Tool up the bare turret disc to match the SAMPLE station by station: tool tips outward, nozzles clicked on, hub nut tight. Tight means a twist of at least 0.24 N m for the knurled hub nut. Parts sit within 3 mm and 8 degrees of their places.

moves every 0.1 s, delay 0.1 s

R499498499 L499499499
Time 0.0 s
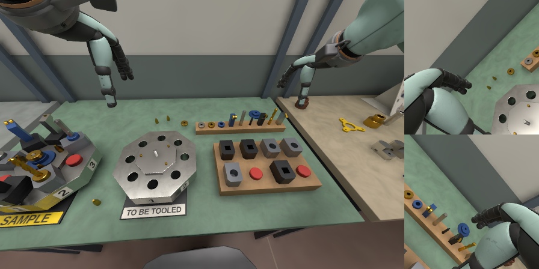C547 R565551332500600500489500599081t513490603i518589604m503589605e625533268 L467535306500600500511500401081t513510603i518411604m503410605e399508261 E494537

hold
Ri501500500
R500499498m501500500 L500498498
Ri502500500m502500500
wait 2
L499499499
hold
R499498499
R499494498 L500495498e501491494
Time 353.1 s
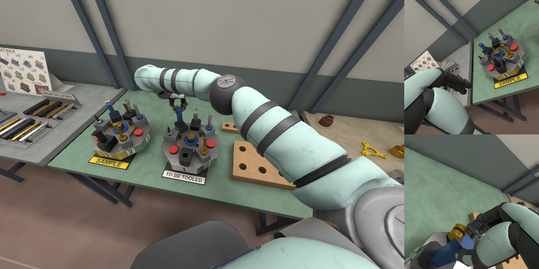C548 R479601373500600500583500556015t513525605i520553606m506553605e521547317 L406544257500600500533500406081t513510603i518411604m503410605e403517163 E481544

R501505496503500500500
R502509497502500500500
R502511498
R502509498
R502505499
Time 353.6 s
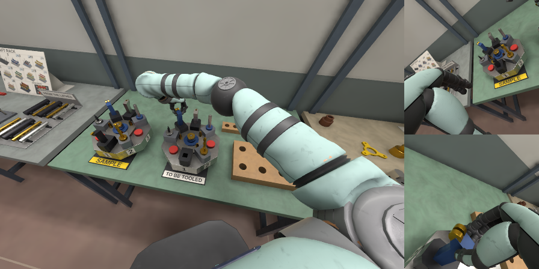C548 R479606373500600503583499556015t513525605i520553606m506553605e522550318 L406544257500600500533500406081t513510603i518411604m503410605e403517164 E481544

R501501499501500500500
hold
Rt501515496i499492497
hold
R502499499t501511497i499494498m499495498
Rt500504499i500498499m500498499
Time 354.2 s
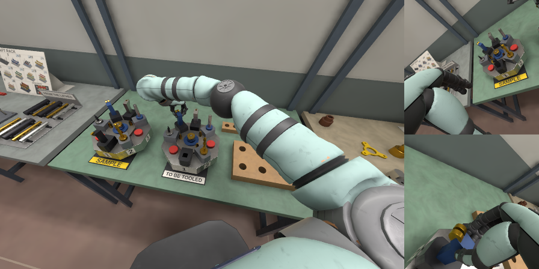C548 R479608373500600503583498556015t513525605i520553606m506553605e522550318 L406544257500600500533500406081t513510603i518411604m503410605e403517164 E481544

Rt500499500i500501500m500501500
Rt500499500i500501500m500501500
Rt500498500i500502500m500502500
Rt500498500i500502500m500502500
Rt500494500i500506500m500505500
Rt500495500
Rt500497500i500503500
hold
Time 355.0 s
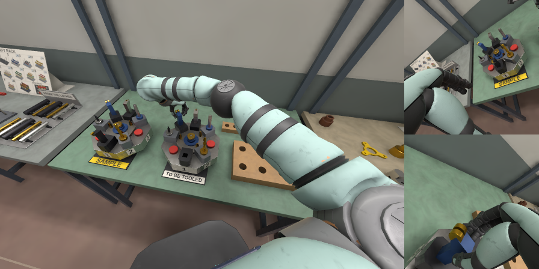C548 R479608373500600503583498556029t513518605i520560606m506559606e522550318 L406544257500600500533500406081t513510603i518411604m503410605e403517164 E481544

Rt500501500
R502492499
R503485499
R510479500499496500500
R519476500499491499500
R534478501499484499500
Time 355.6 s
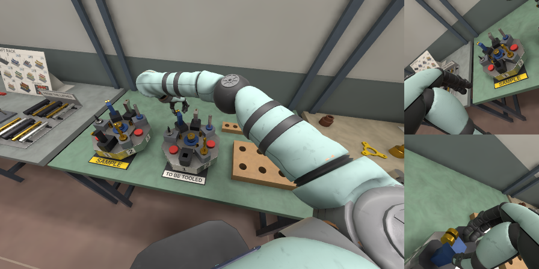C548 R482601373500600503580498560028t513519605i520560606m506559606e529544321 L406544257500600500533500406081t513510603i518411604m503410605e403517164 E481544

R546482501498478499500
R554488501497475498500
R557493502497473498500
R557497502498472498500
R557499501498472497500
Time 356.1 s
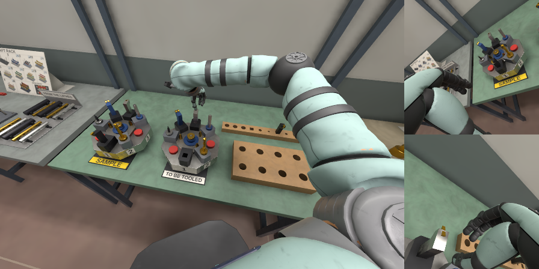C548 R507594374502600501545498589028t513519605i520560606m506559606e569539325 L406544257500600500533500406081t513510603i518411604m503410605e402517164 E481544

R557501501498472497500
R556502501499472497500
R557504501499472497500
R557505501499473497500
R556506501500473498500
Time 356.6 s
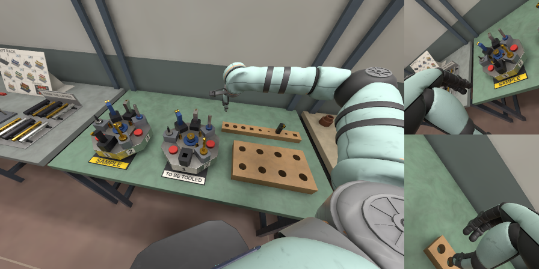C548 R539597375508600502493499600028t513519605i520560606m506559606e603542310 L406544257500600500533500406081t513510603i518411604m503410605e402517164 E481544

R556507501500472498500
R556508501500472497500
R556509501501472497500
R555510501501472498500
R556510501501472498500
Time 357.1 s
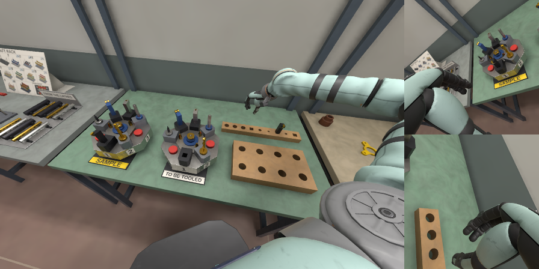C548 R570602376511599507443500582028t513519605i520560606m506559606e619541294 L406544258500600500533500406081t513510603i518411604m503410605e402517164 E481544

R556511501502472497500
R555513501503472498500
R554514501503472499500
R550515502503473499500
R542516502503477498500
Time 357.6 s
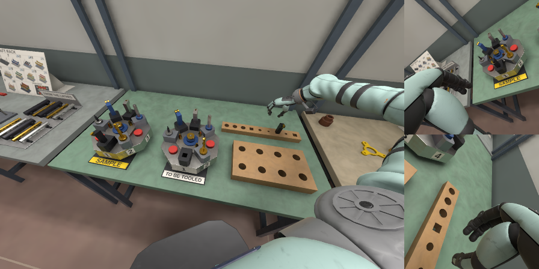C548 R601610378507598517409499542028t513519605i520560606m506559606e620549294 L406544258500600500533500406081t513510603i518411604m503410605e402517164 E481544

R533516500502483498500
R521513499501489499500
R510511499500494499500
R503505499
hold
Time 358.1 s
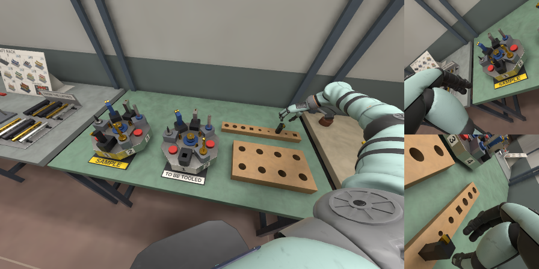C548 R614618378503598521402499519028t513519605i520560606m506559606e615560300 L406544257500600500533500406081t513510603i518411604m503410605e402517164 E481544

hold
hold
hold
hold
R498498499
R497498499
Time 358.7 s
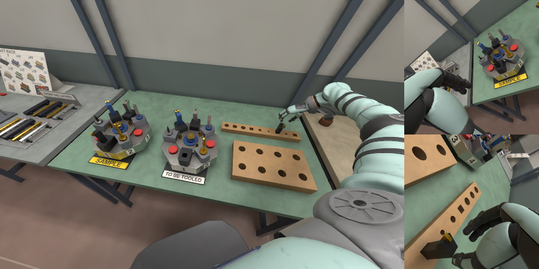C548 R614618378504598520402500519028t513519605i520560606m506559606e615560300 L406544257500600500533500406081t513510603i518411604m503410605e402517164 E481544

hold
hold
R499498498
hold
R499499499
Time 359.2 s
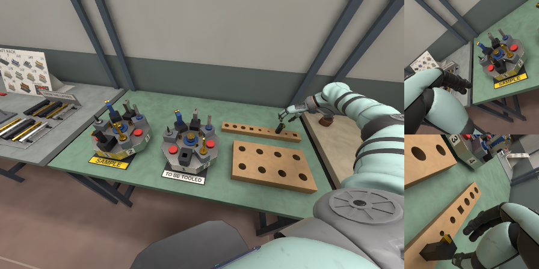C548 R614618378504598520402500519028t513519605i520560606m506559606e615560300 L406544257500600500533500406081t513510603i518411604m503410605e402517164 E481544

R499502499e500508501
R499507499
R500514499
R500517499
R500514499e496514502
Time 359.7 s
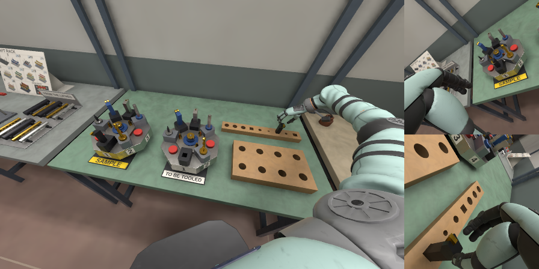C548 R614623378504598520402500519028t513519605i520560606m506559606e614565301 L406544257500600500533500406081t513510603i518411604m503410605e402517164 E481544

R500508499e497512501
R499503499
hold
hold
Rt500504500i500496500m500496500
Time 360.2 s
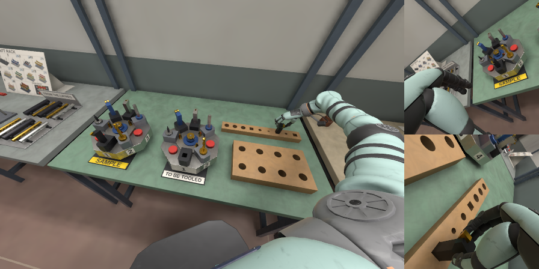C548 R613627378504598520402500519028t513519605i520560606m506559606e613568301 L406544257500600500533500406081t513510603i518411604m503410605e402517164 E481544

Rt500507500i500494500m500494500
Ri500494500
Rt500506500i500493500m500494500
Rt500500499i500493500m500494500
Rt500505498i500497499m499498499
